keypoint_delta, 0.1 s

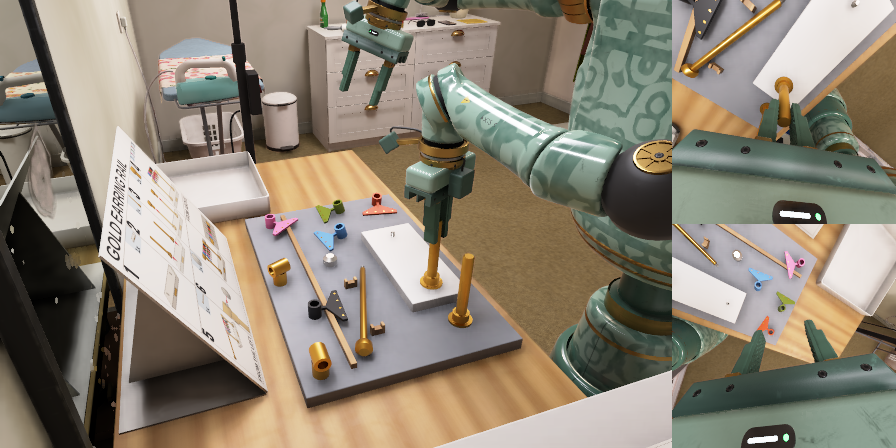R 39 256 909, -31 95 1, -82 -27 51, 55. L 147 407 660, 1 100 0, 71 -1 71, 16. Base. Camera 1387, -1 51 86, 100 2 0

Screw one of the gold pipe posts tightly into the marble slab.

R500500500 L501499499503501486495501520 B500500500
